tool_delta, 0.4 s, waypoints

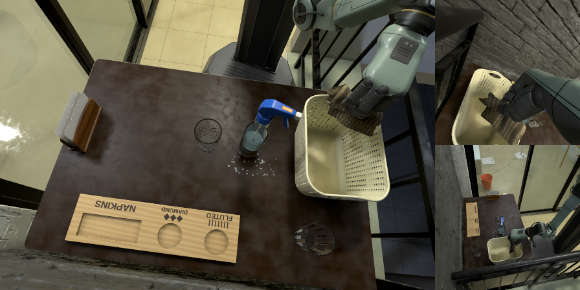R 353 454 271, -5 99 -12, -47 -13 -88, 0, tips 21 44 149, 28 63 151, 6 62 150, -16 59 146. Base. Camera 1401, 6 93 36, 100 -6 0

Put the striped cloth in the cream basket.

R517508607516506490500t503540482i497474488m501489494r500500500 B500500500
